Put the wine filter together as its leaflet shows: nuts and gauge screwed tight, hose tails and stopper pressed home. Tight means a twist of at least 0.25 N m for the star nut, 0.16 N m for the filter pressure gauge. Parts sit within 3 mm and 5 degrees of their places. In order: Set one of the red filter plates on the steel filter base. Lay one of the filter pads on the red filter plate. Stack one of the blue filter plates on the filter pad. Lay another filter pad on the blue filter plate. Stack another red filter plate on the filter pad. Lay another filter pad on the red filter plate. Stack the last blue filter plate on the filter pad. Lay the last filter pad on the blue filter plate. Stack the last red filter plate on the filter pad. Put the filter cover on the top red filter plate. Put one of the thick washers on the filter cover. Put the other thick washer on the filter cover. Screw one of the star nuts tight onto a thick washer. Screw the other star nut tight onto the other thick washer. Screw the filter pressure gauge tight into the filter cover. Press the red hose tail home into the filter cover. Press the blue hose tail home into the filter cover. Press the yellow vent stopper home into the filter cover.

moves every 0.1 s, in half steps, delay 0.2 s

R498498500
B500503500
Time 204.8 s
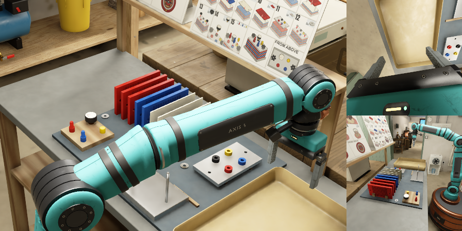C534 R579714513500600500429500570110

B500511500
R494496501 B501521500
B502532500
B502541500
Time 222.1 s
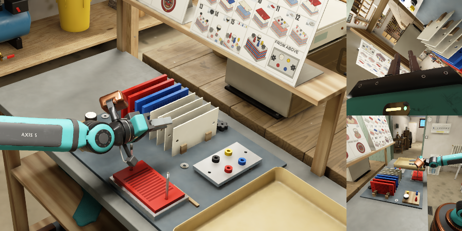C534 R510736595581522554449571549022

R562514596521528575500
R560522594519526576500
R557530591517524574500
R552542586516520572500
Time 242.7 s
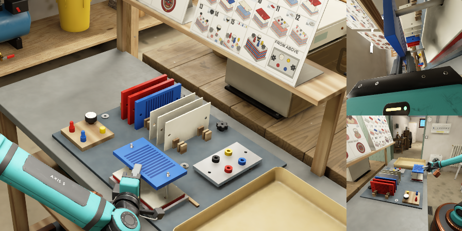C534 R487754561514500599500600500012

hold
R496496499502500498500
R496498501
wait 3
R498514500
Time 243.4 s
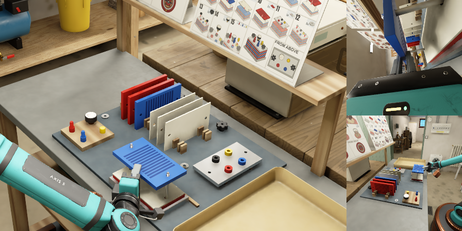C534 R487755561514499599501600501012

R498532500
R498546498
R498548498
R498534498
hold
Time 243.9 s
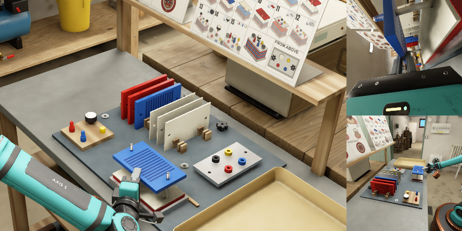C534 R487760561514499599501600501012

hold
hold
hold
R498498500500500500528
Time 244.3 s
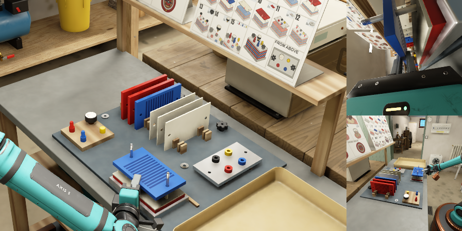C534 R487764561514499599500600501012

hold
hold
hold
R491498494
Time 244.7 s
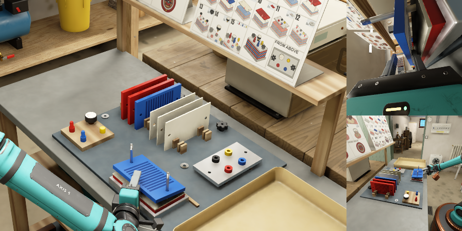C534 R487764561514499599500600501040

R481502485
R466504474
R456508464
R453498460500502498500
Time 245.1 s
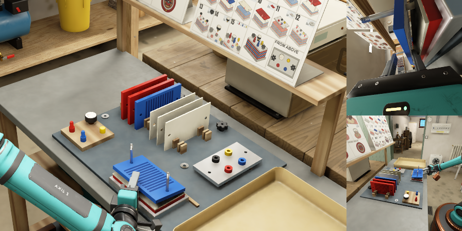C534 R484765558514499599500600501040

R456484462499508494500
R464456473498518488500
R471432485497530484500
R487412509499542486482
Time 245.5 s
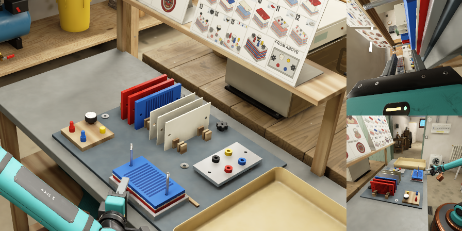C534 R478762553518499598503600500040

R509402537507552493500
R528406560515554505500
R539420572524548516500
R543434575527540523500
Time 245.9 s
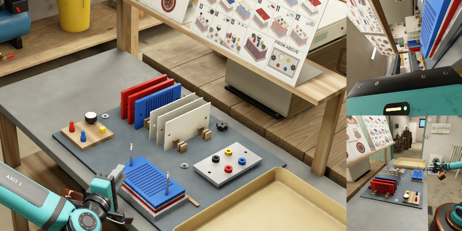C534 R478748557543496590508600501022

R548446578529534531500
R551454582528530537500
R554462585529528543500
R559468590530528549500
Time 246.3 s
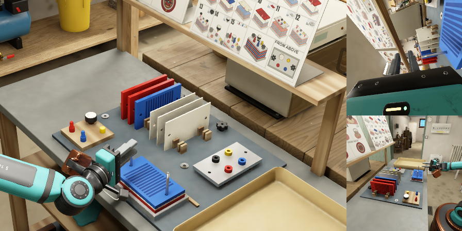C534 R486737571563491577494599516022

R562472598531528555500
R565480601529526562500
R563486604527524566500
R556494597523522565500
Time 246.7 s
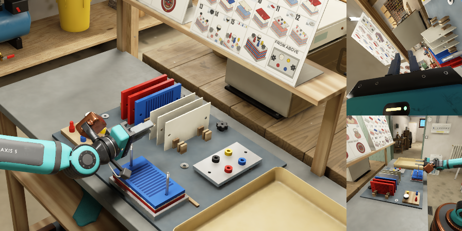C534 R497732586576500565470588535022

R548498586520520559500
R539502574517516554500
R526502558512510540500
R518500541507508527500
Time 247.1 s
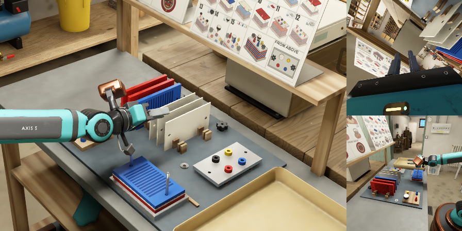C534 R507732602580524556445565552022

R511500526505506517500
R510500520505508515500
R510500518503508514500
R512500520503508514500
